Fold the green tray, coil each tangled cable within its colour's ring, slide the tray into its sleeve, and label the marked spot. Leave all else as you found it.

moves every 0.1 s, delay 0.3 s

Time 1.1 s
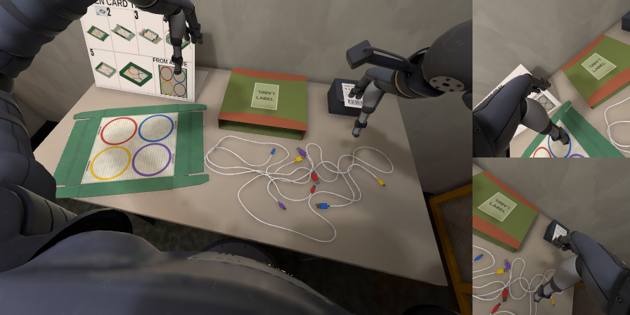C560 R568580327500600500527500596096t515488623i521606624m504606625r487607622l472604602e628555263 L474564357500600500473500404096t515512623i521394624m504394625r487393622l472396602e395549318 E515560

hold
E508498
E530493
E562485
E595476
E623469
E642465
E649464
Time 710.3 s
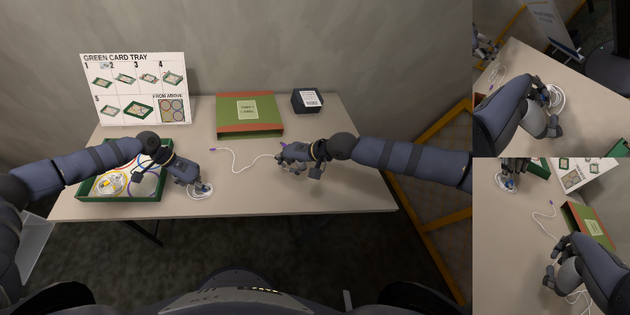C554 R546645342500600500422500563006t517532606i518562608m507543574r490540566l479539559e623568282 L459660332500600500405500532024t516481607i516426608m506456574r490460566l479461560e388584288 E500554

L500508500
hold
hold
Li500499500
Lt500496500i500504500
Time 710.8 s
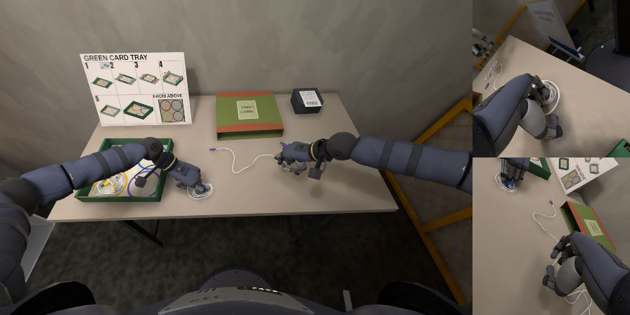C554 R546645342500600500422500563006t517532606i518562608m507543574r490540566l479539559e623568282 L459666332502600500405501532024t516481606i516426607m506456574r490460566l479461560e390587289 E500554

hold
hold
Li501504501
Lt501497501i501504501
Li501504501
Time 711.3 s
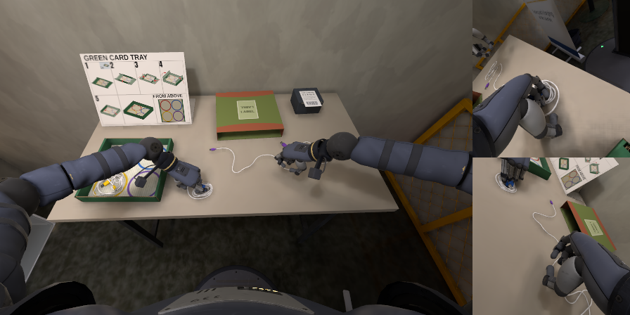C554 R546645342500600500422500563006t517532606i518562608m507543574r490540566l479539559e623568282 L459666332502600500405501532020t516478606i517429607m506456574r490460566l479461560e390587288 E500554

Lt501497500i500505500
L500504499499500500500t501496500i500505500
Li500505500
Lt500496501i500504501
Lt500496501i500504501
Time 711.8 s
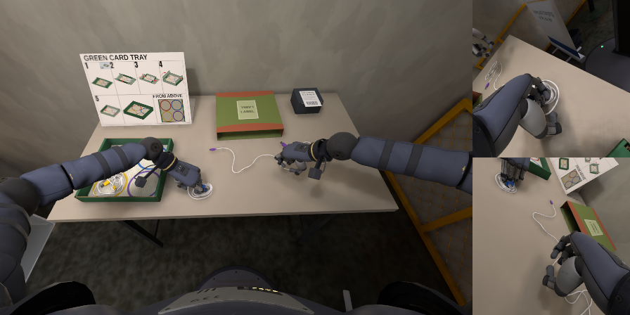C554 R546645342500600500422500563006t517532606i518562608m507543574r490540566l479539559e623568282 L459666332502600500405501532014t517475606i518435607m506456574r490460566l479461560e390587288 E500554

Lt500496501i500504501
Lt501496500i501505500
Lt501496500i501505500
Lt500496500i500505500
Lt500496500
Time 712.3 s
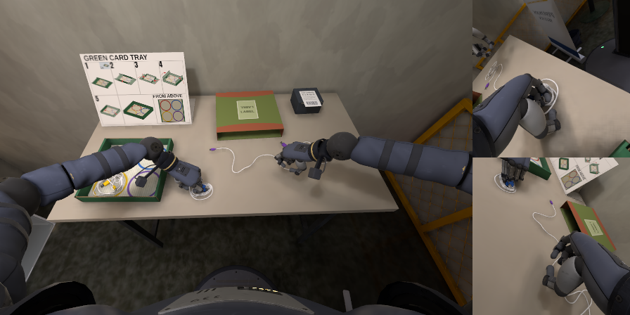C554 R546645342500600500422500563006t517532606i518562608m507543574r490540566l479539559e623568282 L459665332502600500405502532006t517470606i518441608m506456574r490460566l479461560e390587289 E500554

Lt500496500i500504500
Lt500496500i500504500
Li501504500
L497504499t500496500i501504500
Li501505500
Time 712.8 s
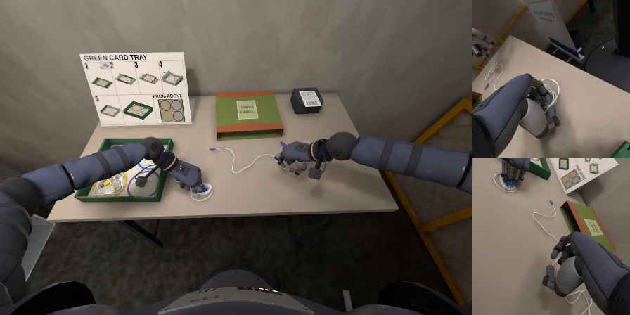C554 R546645342500600500422500563006t517532606i518562608m507543574r490540566l479539559e623568282 L460666332502600500405502532000t518465606i519445608m507456574r490460566l479461560e390587289 E500554

Lt500496500i500502500
Lt500500499i499501500
Lt501496498i501504498m500500499r500500499l500500499
Lt501493496i501508496m500500497r500500497l501500497
Lt502490495i502510495
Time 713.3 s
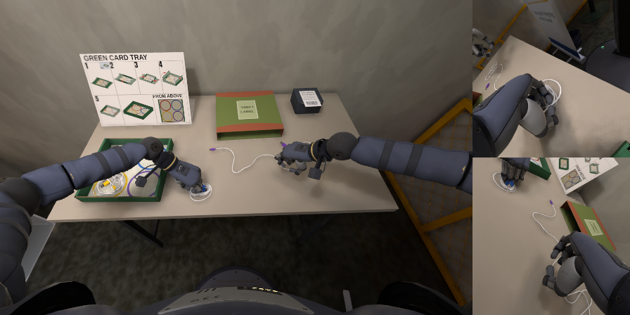C554 R546645342500600500422500563006t517532606i518562608m507543574r490540566l479539559e623568282 L460665332502600500405502532000t517463607i519446608m507456574r490460566l479461560e390587289 E500554

Lt501491495m500500497r500500497l501499497
Lm500500497r500500497l501500497
Lm500500497l500500498
Lm500500497r500500497l500500498
Lm500500497l500500498
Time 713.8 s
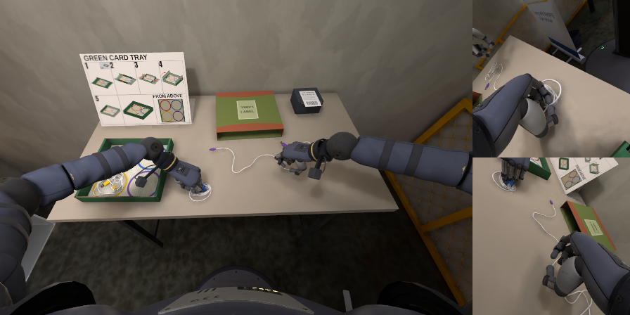C554 R546645342500600500422500563006t517532606i518562608m507543574r490540566l479539559e623568282 L460666332502600499405502532000t517462606i519447607m507456570r490460562l479461556e390588288 E500554

L498502499m500500497r500499497l500499498
L498496500500499500500m500500497l500499498e496494500
L498487500500497499500m500500497
L498474501500494498500r499499499l500499499
L498464501499491498500m500499498r499499499
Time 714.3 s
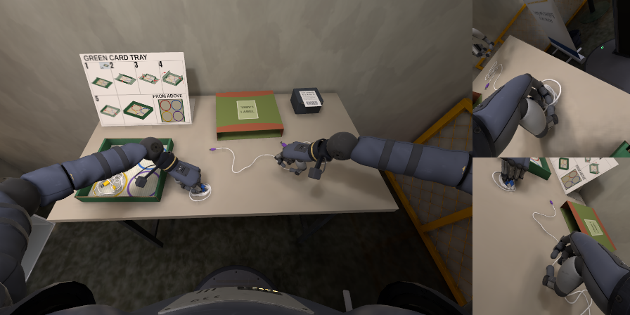C554 R546645342500600500422500563006t517532606i518562608m507543574r490540566l479539559e623568282 L459665332502600499405502532000t517462606i519447608m507456566r491459558l479460553e390587288 E500554

L494459504499485498500l500499499
L491459508500479497500r500499499
L487460512500473497500e477477481
L484463514500470498500r500499499e478475481
L484468513500471498500t502490495
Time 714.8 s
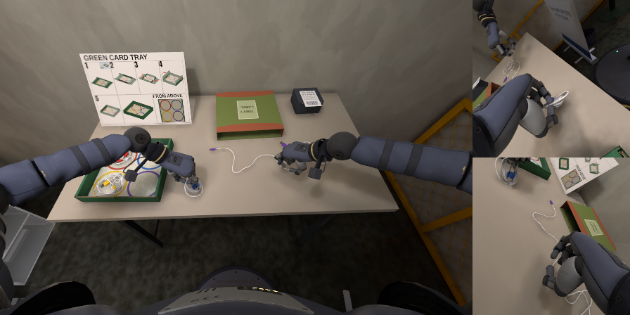C554 R546645342500600500422500563006t517532606i518562608m507543574r490540566l479539559e623568282 L458649333505600499401505514000t517462606i519447608m507455563r490458557l478459551e383580285 E500554

L487475511500475499500
L493486507500484499500
hold
L500500500
R500500500
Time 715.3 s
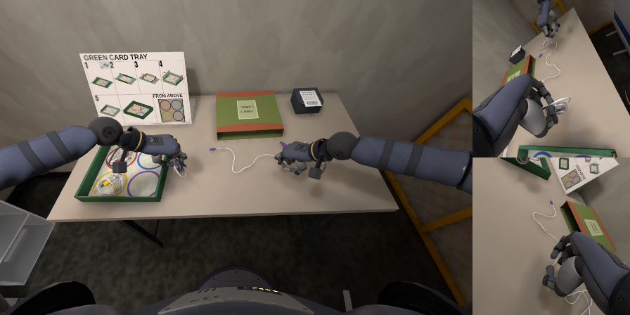C554 R546645342500600500422500563006t517532606i518562608m507543574r490540566l479539559e624568282 L451632340508600503406509466000t517462606i519447608m507455563r490457556l478458551e373569275 E500554

L500500500
hold
hold
hold
hold
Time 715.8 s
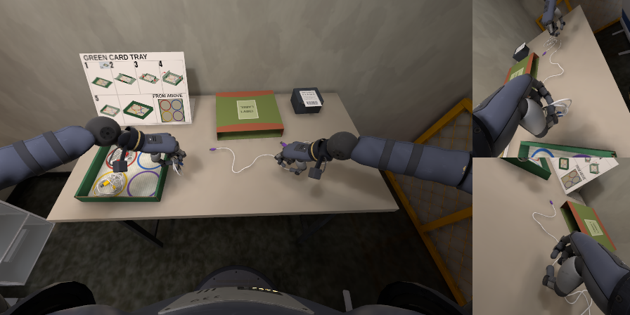C554 R546645342500600500422500563006t517532606i518562608m507543574r490540566l479539559e624568282 L450632340508600503407509464000t517462606i519447608m507455563r490457556l478458551e372569274 E500554

L488500506500493501500
L476500514499486501500
L467500521499481501500
L463501525499478501500
L463501529500476501500
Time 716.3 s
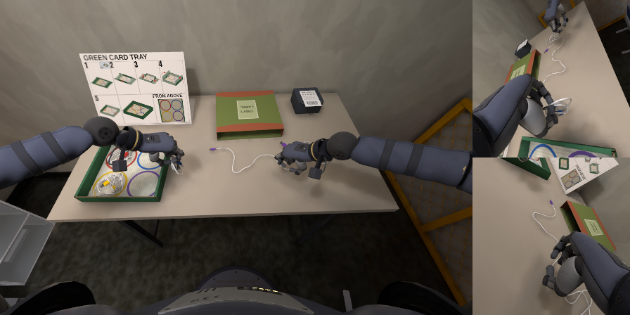C554 R546645342500600500422500563006t517532606i518562608m507543574r490540566l479539559e623568281 L447632342507600504410508457000t517462606i519447608m507455563r490457556l478458551e372568274 E500554

L466500532500475501500
L469500534499475501500
L471502536499475501500e506499513
L474503539499475501500
L478505540499475501500
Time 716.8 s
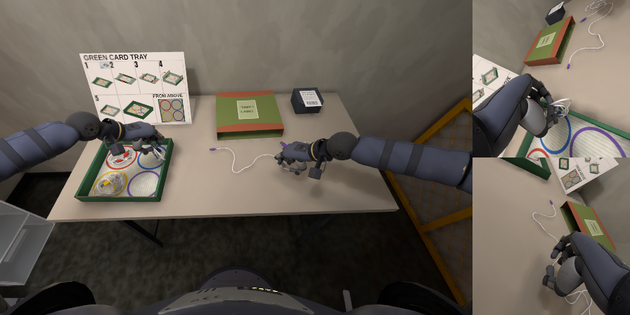C554 R546645342500600500422500563006t517532606i518562608m507543574r490540566l479539559e624568282 L429632357504600505435506424000t517462606i519447608m507455563r490457556l478458551e370566271 E500554

L483514535499479502500
L488523527498484502500
L494529515498491501500
L498530505498497501500
L500520499
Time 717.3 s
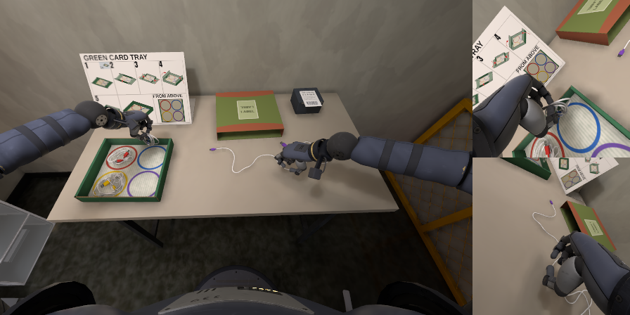C554 R546645342500600500422500563006t517532606i518562608m507543574r490540566l479539559e624568281 L416638377501600502474502403000t517462606i519447608m507455563r490457556l478458551e377570282 E500554

hold
hold
hold
hold
hold
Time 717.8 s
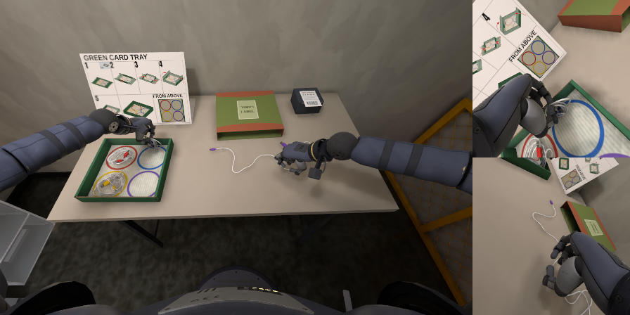C554 R546645342500600500422500563006t517532606i518562608m507543574r490540566l479539559e624568282 L416647379500600500477500403000t517462606i519447608m507455563r490457556l478458551e380574285 E500554

L499507498
L499514494
L498516488
L496515483
L495515480
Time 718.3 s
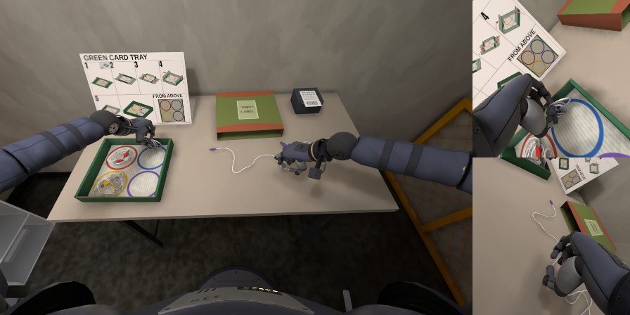C554 R546645342500600500422500563006t517532606i518562608m507543574r490540566l479539559e623568282 L415650377500600500476500403000t517462606i519447608m507455563r490457556l478458551e380575284 E500554

L495515479
L495516481
L495518483
L498517487e498502496
L498515491
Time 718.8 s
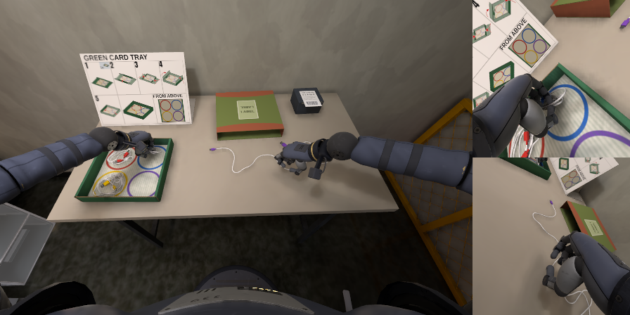C554 R546645342500600500422500563006t517532606i518562608m507543574r490540566l479539559e624568282 L413657369500600501477501403000t517462606i519447608m507455563r490457556l478458551e377576279 E500554

L499508496
hold
L500500500
Lt501493496i501507496
L500500499t501496498i501505498
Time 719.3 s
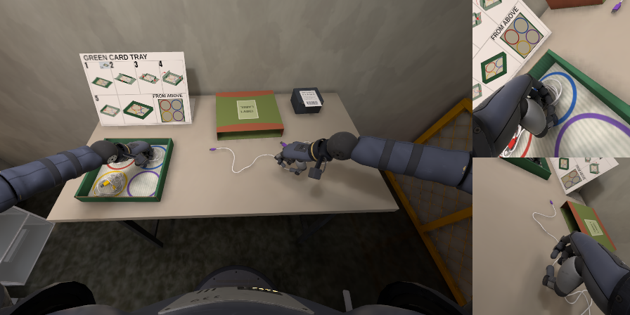C554 R546645342500600500422500563006t517532606i518562608m507543574r490540566l479539559e624568281 L412664364500600500476500403000t517462606i519447608m507455563r490457556l478458551e376578276 E500554

L499500496
L498501493m500500501
L498500494i501505497r500500501
L500500497l500500501
hold
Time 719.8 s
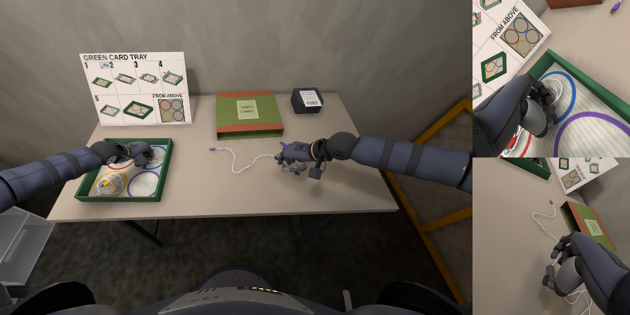C554 R546645342500600500422500563006t517532606i518562608m507543574r490540566l479539559e624568281 L412664362500600500477500403000t517463607i519447608m507455563r490457556l478458551e376577275 E500554

Lt501495497
hold
Lt501495498i501504497
Lt500501499i499497499m500501504r500501502l501501502
Lt500509501i498487499m500502508r500502507l500501503
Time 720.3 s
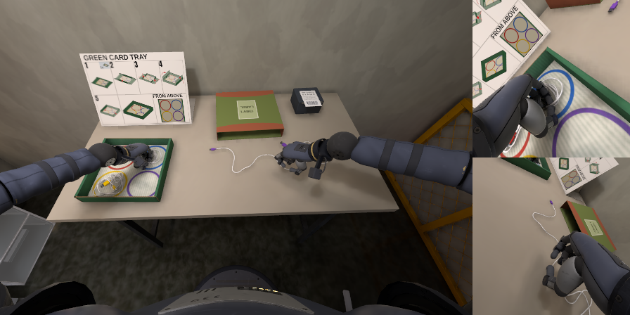C554 R546645342500600500422500563006t517532606i518562608m507543574r490540566l479539559e624568281 L412664361500600500477500403000t517463606i519447608m507455563r490457557l478458552e375577274 E500554

Lt500514502i498484500m499500507r500501505l500501504
Lt500512500m500500502l500501503
Li499493500m500500504r500500502
Ll500500502
Li500499500r500500502
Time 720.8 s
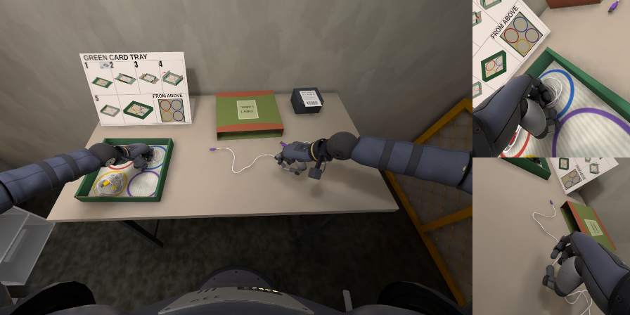C554 R546645342500600500422500563006t517532606i518562608m507543574r490540566l479539559e624568281 L412664361500600500477500403015t517474607i517432608m506456571r490459562l478460556e375577274 E500554

Lr500500502l501500502
hold
Lr500501501
Ll500501501
hold
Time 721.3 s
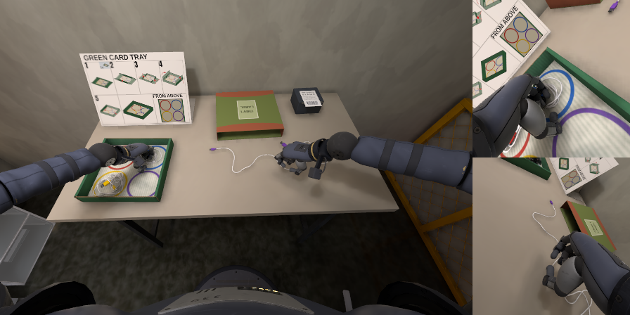C554 R546645342500600500422500563006t517532606i518562608m507543574r490540566l479539559e624568282 L412664361500600500477500403018t517476606i517429608m506457574r490459565l478460558e375577274 E500554

L500498500
L500494500
L500489500
L499485499
L500484499
L500486499
